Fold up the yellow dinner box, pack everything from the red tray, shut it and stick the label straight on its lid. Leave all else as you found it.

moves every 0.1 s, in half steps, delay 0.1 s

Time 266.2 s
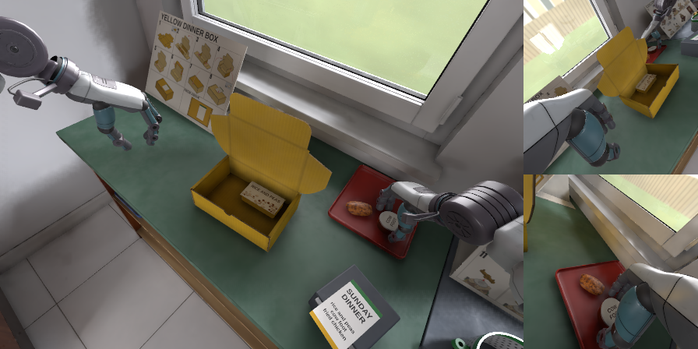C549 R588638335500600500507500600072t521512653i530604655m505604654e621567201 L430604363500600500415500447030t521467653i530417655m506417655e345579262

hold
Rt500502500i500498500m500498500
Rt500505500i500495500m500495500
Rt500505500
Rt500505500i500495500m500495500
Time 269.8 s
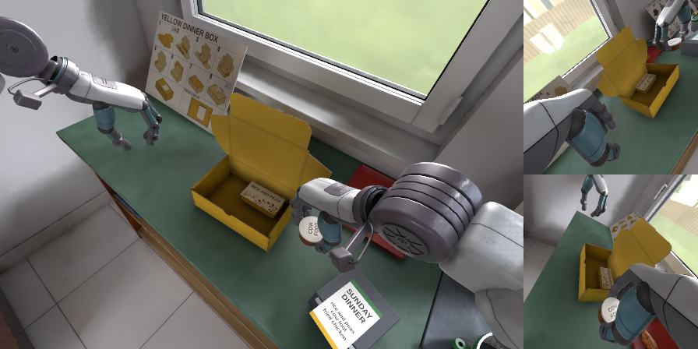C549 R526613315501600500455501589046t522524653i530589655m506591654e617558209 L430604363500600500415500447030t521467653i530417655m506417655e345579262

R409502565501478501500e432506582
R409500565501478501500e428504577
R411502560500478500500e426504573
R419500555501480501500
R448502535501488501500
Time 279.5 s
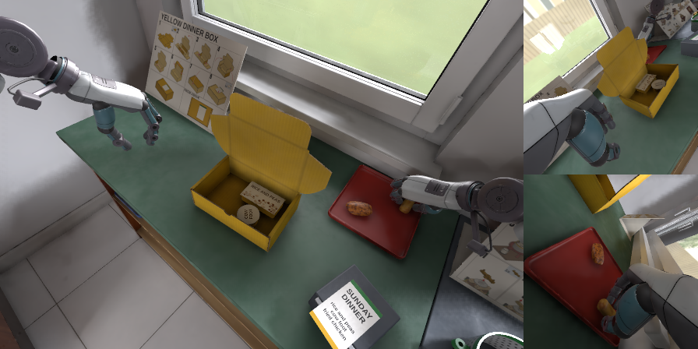C549 R608638350530588536424500564024t522536654i529581654m506579655e617570206 L430604363500600500415500447030t521467653i530417655m506417655e345579262

R480480474t500504499i501500500m500498499
R473478467t501510498i500498499m500497499
R466464463t502513497i500495499m500495499e523472469
R459446464i500493498
R458424472i500491498m500497499
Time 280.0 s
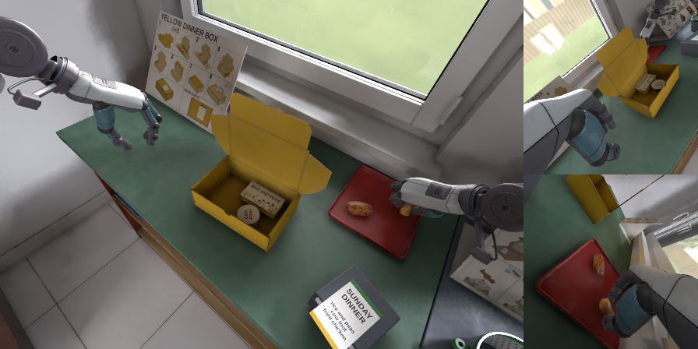C549 R601631342531588536424500565018t522540653i530580655m506576654e623564198 L430604363500600500415500447030t521467653i530417655m506417655e345579262

R459420479t501509498m500497499
R473440490
R486472497t501510498m500497499
Ri499492498
hold
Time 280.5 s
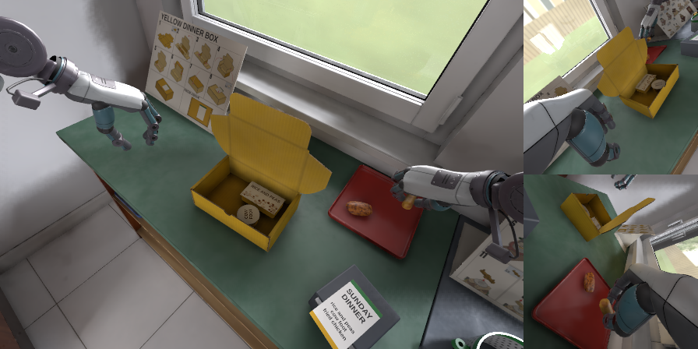C549 R594617338530588536424500564015t521541653i530578654m506575654e625560195 L430604362500600500415500447030t521467653i530417655m506417655e345579262

hold
hold
R468494467500506500500e511484480
R435490438500510500500
R418484420501512499500
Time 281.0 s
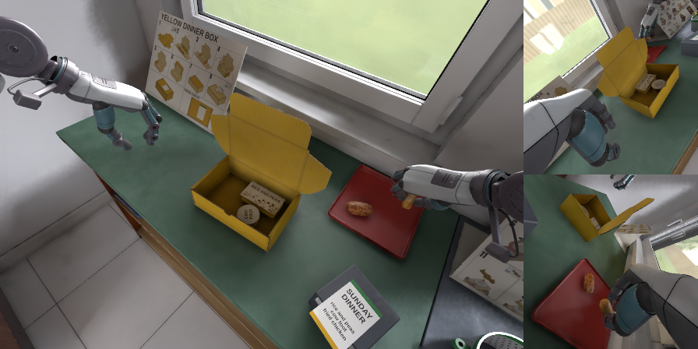C549 R589617334531588535425500566014t521541653i529578654m506574654e627558192 L430604363500600499415500447030t521467653i530417655m506417655e346579262

R418484420501512499500
R417488422500512500500
R418490423499512501500e510496476
R420490425499512501500t503510497m500497499e506492486
R420488425499512499500
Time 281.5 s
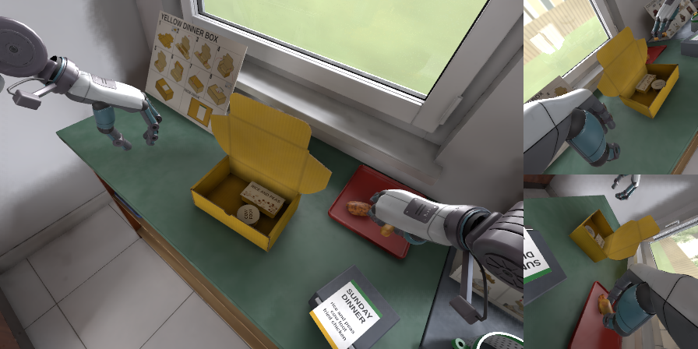C549 R570614316535588533432500573014t521541653i529578654m506574654e630557184 L430604363500600500415500447030t521467653i530417655m506417655e345579262

R413488429499512499500
R407490443499512501500
R401494480499512501500
R398498519499514499500e454514599
R395504548499514499500e439512620
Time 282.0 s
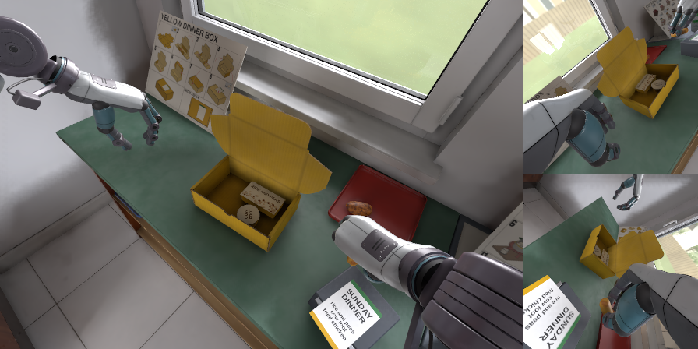C549 R547611300538588529441499580014t522542653i529578654m505574653e628559189 L430604362500600500415500447030t521467653i530417655m506417655e346579262

R399504560500512500500e427512620
R402504563500512500500e423514613
R404500562500512500500e418512607
R406504565500512500500t501509498i500492498e412512601
R411504572501512499500e408512594
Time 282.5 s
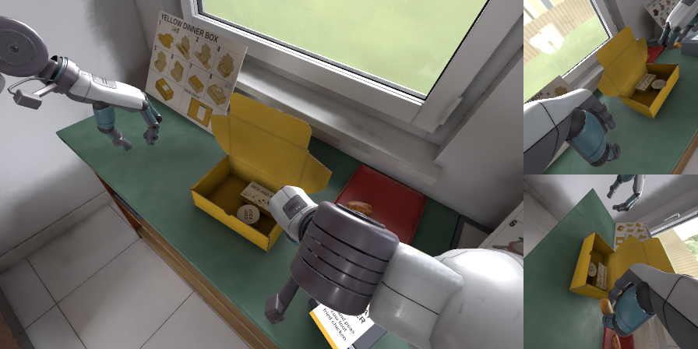C549 R522612314541588523451501587014t522542653i529578654m505574653e610562219 L430604363500600500415499447030t521467653i530417655m506417655e346579262

R422502583501512499500e409506584
R435500590503510500500e411504575
R449500596503510500500e421496562
R460500590503508500500
R477498562
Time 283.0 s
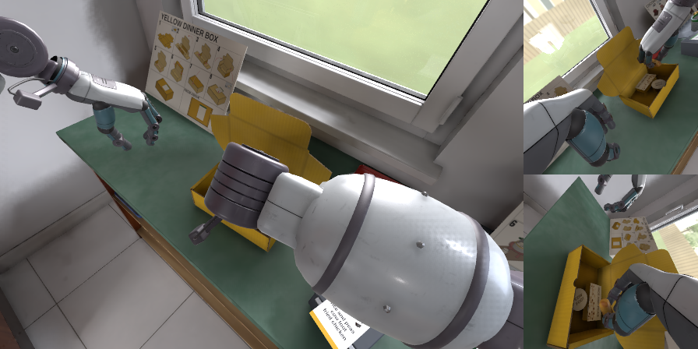C549 R502612338544588517462501592014t522541653i530577655m505574653e582563243 L430604363500600500415499447030t521467653i530417655m506417655e346579262

R490500530501502501500
hold
hold
R501500499501498499500
hold
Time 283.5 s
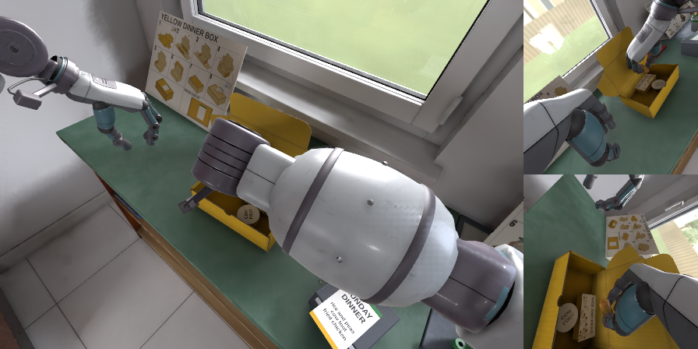C549 R500612344544588517463500593014t522541653i530577655m505574653e580563245 L430604363500600500415500447030t521467653i530417655m506417655e346579262

R499504501501500499500
R500516503503504486500
R500532503507508470500
R494542503509508463500
R494546503509508463500
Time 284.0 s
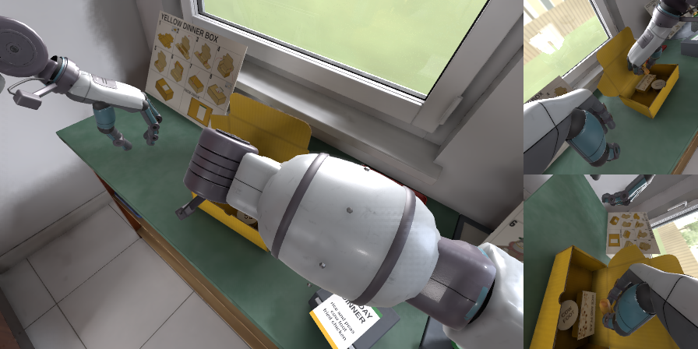C549 R500616345556581518466502594014t522541653i530577655m505574653e573564248 L430604363500600500415500447030t521467653i530417655m506417655e345579262

R497548503506506475500e459510518
R500550503e476514510
R503542503
R501534501
R500524500501500499500
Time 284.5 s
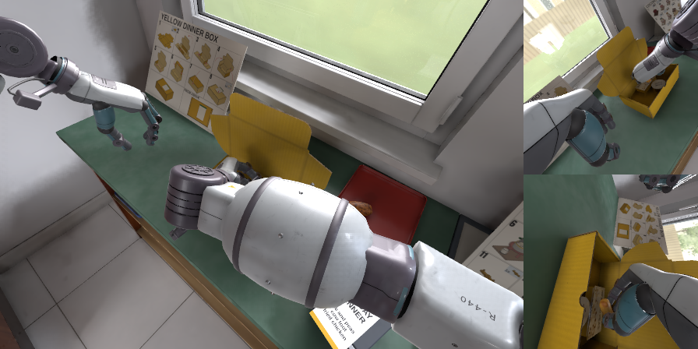C549 R500628346567572519470503595014t522541653i530577655m505574653e567568250 L430604363500600500415500447030t521467653i530417655m506417655e346579262

R500520500
R500512500500500500500
hold
hold
hold
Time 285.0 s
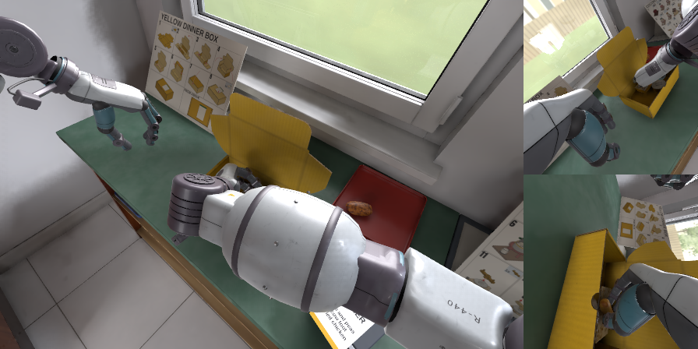C549 R500631346568571519470503595014t522541653i530577655m505574653e567569250 L430604363500600500415500447030t521467653i530417655m506417655e345579262

R500504500
R500506500
R500506500
hold
hold
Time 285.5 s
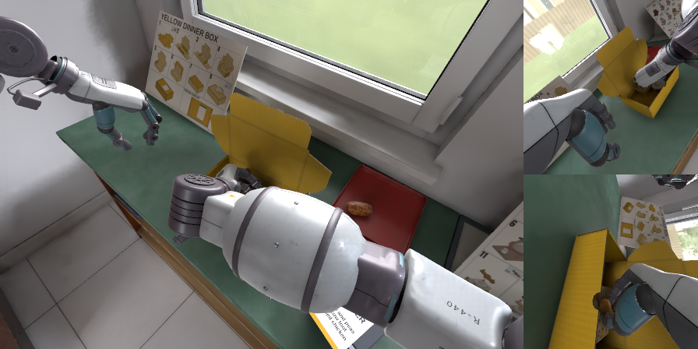C549 R500632346567571519470503595014t522541653i530577654m505574653e567570250 L430604363500600500415500447030t521467653i530417655m506417655e345579262

Rt501507498i500494498m501499500
Rt500502499i500498499m500499500
Rt500499500i500501500m500501500
hold
Ri500501500m500502500
Rt500499500i500501500m500502500
Rt500498500i500503500m500504500
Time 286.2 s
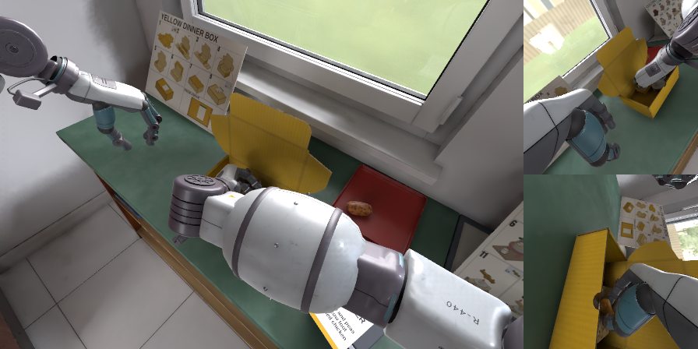C549 R500632346567571519470503595018t521539653i530580655m506575653e567570250 L430604363500600500415500447030t521467653i530417655m506417655e345579262

Rt500493500i500507500m500509501
Rt501491500i500509500m500510501
Rt500494500i500509500m500506501
hold
Ri501504500
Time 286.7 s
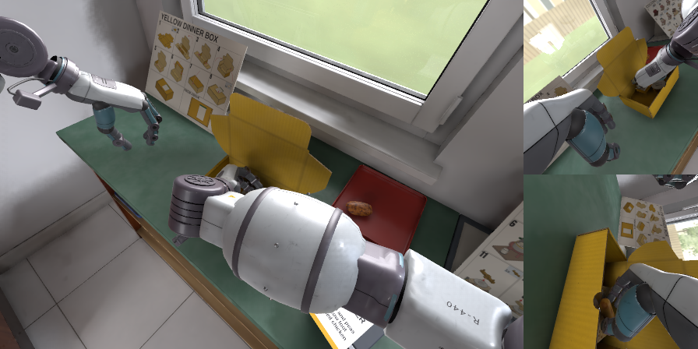C549 R500632346567571519470503595036t522531653i529588654m506585654e567570250 L430604363500600500415500447030t521467653i530417655m506417655e345579262

Ri501502500
hold
Ri501500501
R500496500
R500490500i500499501
R500480500i500498500
R500468500i499497500
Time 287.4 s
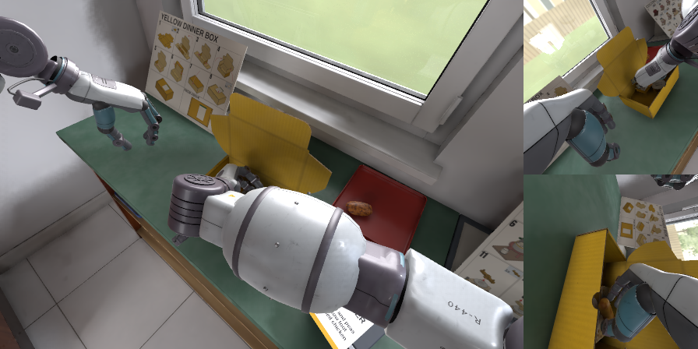C549 R500631346567571519470503595037t521530653i531590655m506585655e567570250 L430604363500600500415500447030t521467653i530417655m506417655e345579262

R500454500i500496500e501472504
R500450500e506468503
R499464501
R499484499
hold
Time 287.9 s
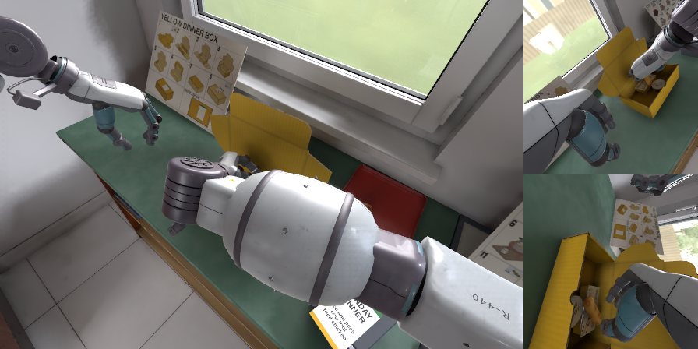C549 R500621346567571519470503595035t521530653i530585655m506585655e568564251 L430604362500600500415500447030t521467653i530417655m506417655e345579262

hold
hold
Rt500499500i499502500m500499499
Rt500490502i498513502m501489493
Rt499475502i495526502m502474473
Rt500463499i493537498m502473454
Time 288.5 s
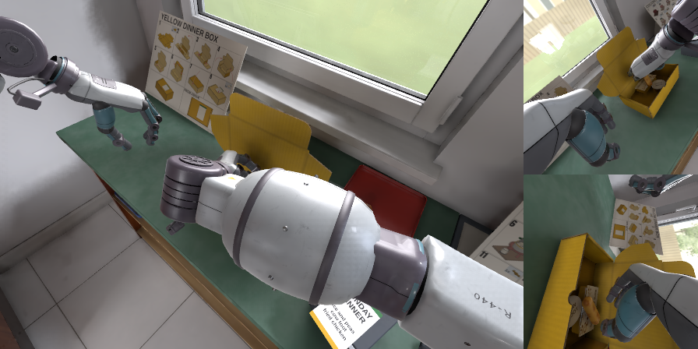C549 R500621346567571519470503595041t521524655i529594657m507578650e568564251 L430604363500600500415500447030t521467653i530417655m506417655e345579262

Rt501470498i498530496m500483450
Rt501480496m499495471
Ri497507498m501499487
Ri496502499m501500495
hold
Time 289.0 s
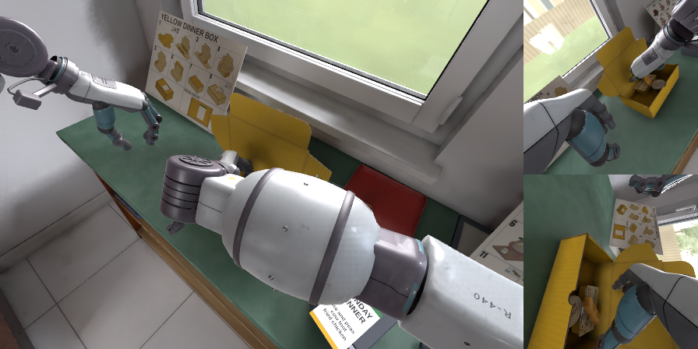C549 R500621346567571519470503595084t522488652i524630653m507555596e568564251 L430604363500600500415500447030t521467653i530417655m506417655e345579262

R509500477500502503500t500506501i499497501
R524498434500508511500t500510502i500494502
R541498400501510516500t500512501i500491501e579510455
R556494391500512517500t500512501i500490501e589506445
R568490401500514520500t500511500i500490500e592506437
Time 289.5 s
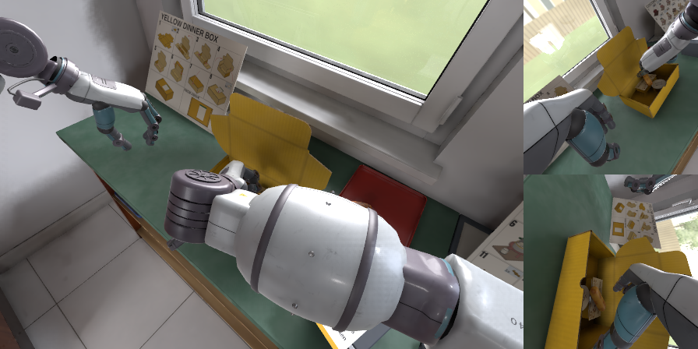C549 R506621331562576516474500597069t522498653i522620655m509555593e583566242 L430604363500600500415500447030t521467653i530417655m506417655e345579262

R582486415499516521500t500511500i500490500e596508427
R596486427499516521500t500509498i500490500e602500416
R603482434499516521500t501510492i500490497e598498408
R606480437499516521500t501508491i500490491e595494400
R606480437499516521500t500503494i500495495e591492393
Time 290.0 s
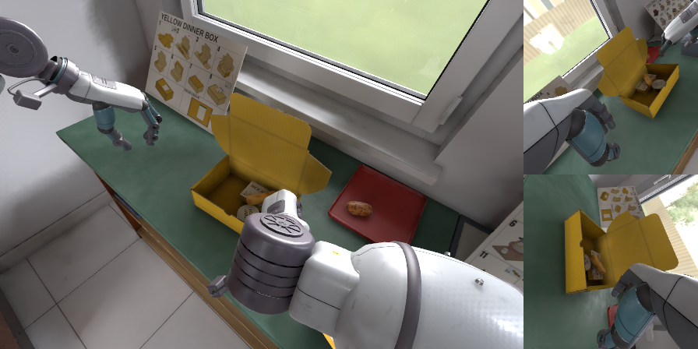C549 R528617310548587510487496599043t522516649i522603653m509555593e608566219 L430604363500600500415500447030t521467653i530417655m506417655e345579262

R608484450500516523500t500500497i501496492e582492390
R610490475500518525500t500501498i500499500e570494394
R602500517500518525500t500505497i500496500m500499498e544496425
R582512565500516525500t500501499i499500500m500499500e516504470
R563522598500516523500t500503500i501497498m500500499e494512508
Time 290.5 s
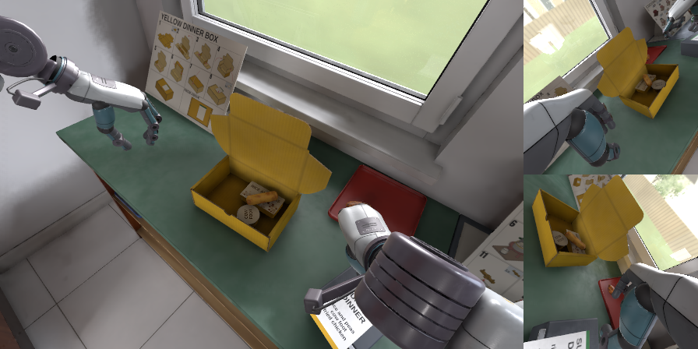C549 R554615304529595504503494600035t523520643i522597647m509554592e623565198 L430603362500600500415500447030t521467653i530417655m506417655e345579262

R558524609501514521500t500505499i501495497m500500496e483514525
R555522609501514521500t500507499i501493498e479514532
R556522605504514521500t500504499i500496499m500500496e476516535
R553522602504514521500t500494500i499506499m500500504e472518539
R552522601503514520500e467516544
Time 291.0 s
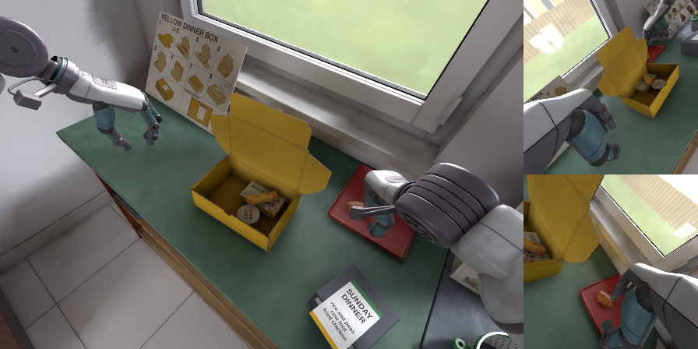C549 R567620329512599501515497599026t523526642i523590644m509554588e618568205 L430604363500600500415500447030t521467653i530417655m506417655e345579262

R539520579503510514500e472514537
R521512544504506507500e484510518
R508502517
hold
hold
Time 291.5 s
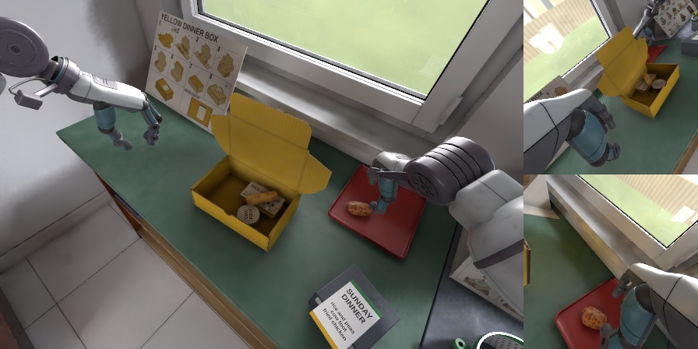C549 R575624346501600502523498597037t523519642i523598643m509554593e613571212 L430604363500600500415500447030t521467653i530417655m506417655e345579262

hold
R499502501500500500500
R494518503500496500500
R487548504500490500500
R486566503500490500500
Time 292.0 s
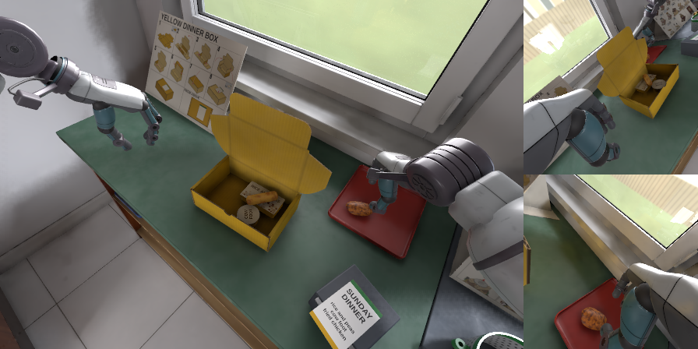C549 R575625346501600503522497597037t523519642i523598643m509554593e613571212 L430604363500600500415500447030t521467653i530417655m506417655e345579262

R492560503500492500500
R496542501e497512500
R497532500
R500528500
R500530500
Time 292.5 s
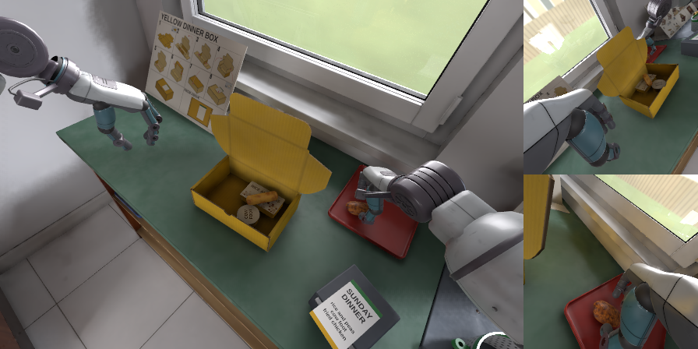C549 R573639347501600502517497599037t523519642i523598643m509554593e611577213 L430604363500600500415500447030t521467653i530417655m506417655e345579262

R500524500
R500512500
hold
hold
hold
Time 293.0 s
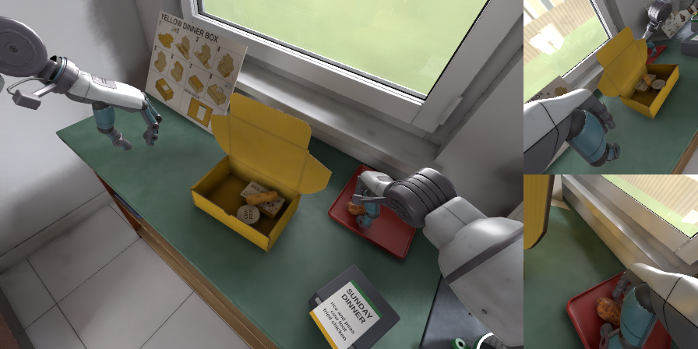C549 R573642347501600502517498599037t522519642i523598643m509554593e610579213 L430604362500600500415500447030t521467653i530417655m506417655e345579262

R501510499t501504494i501496494
R501514499t502505492i502495492
R500516500t501505494i501497495
R499512501t500502500i500498500m500500499
R500508500t500504500i500496500m500500496
Rt501505500i501495500
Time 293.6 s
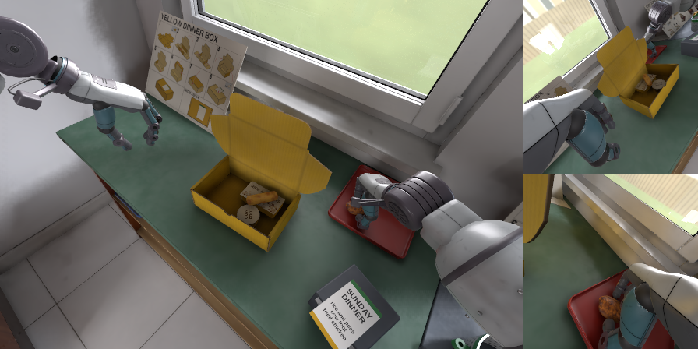C549 R573644347501600503517497599029t523524635i524592637m509554592e610580212 L430604362500600500415500447030t521467653i530417655m506417655e346579262

Rm500500496
Rt501505497i501495497m500500496
Rm500500496
Rm500500496
R500504500t500505499i500495499m500500496
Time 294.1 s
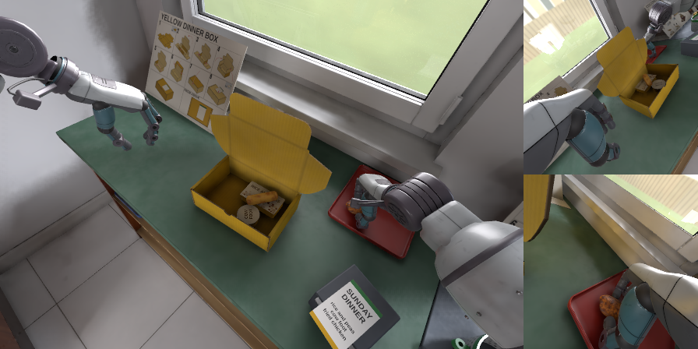C549 R573645347501600503517497599023t524528633i525588634m509554585e610580212 L430604363500600500415500447030t521467653i530417655m506417655e345579262

Rm500500496
Rm500500496
hold
Ri501495499m500501498
hold
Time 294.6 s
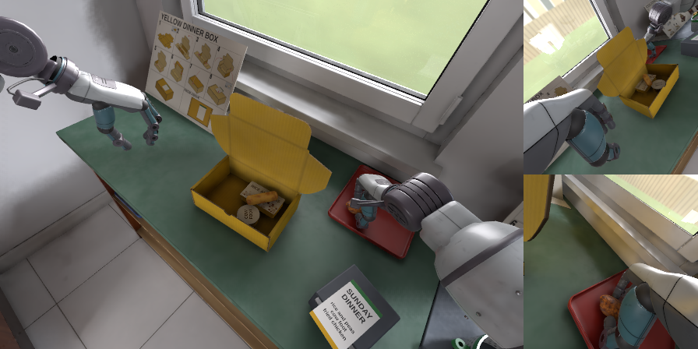C549 R573645347501600503517497599023t524528633i525588634m509555579e610580212 L430604363500600500415500447030t521467653i530417655m506417655e345579262

hold
R501496499
R500484500
R500468500
R500450500e507474501
R500426500e510464501
R497404497e511458500
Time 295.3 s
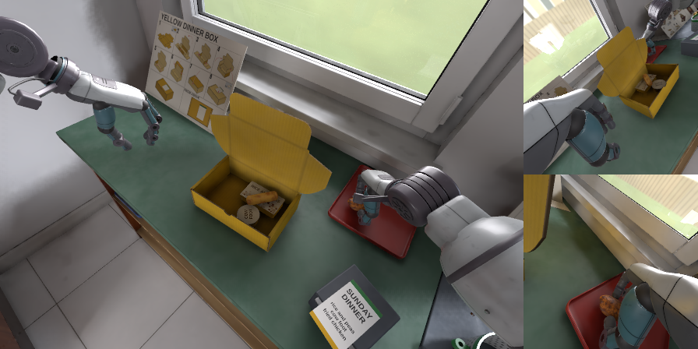C549 R573637347501600503517497599023t524528633i525588635m509555579e611575212 L430604363500600500415500447030t521467653i530417655m506417655e345579262

R487402476e520458489
R476412450e530464470
R466442421499498501500e537478455
R458466404499496501500e538488445
R455486395e537494441
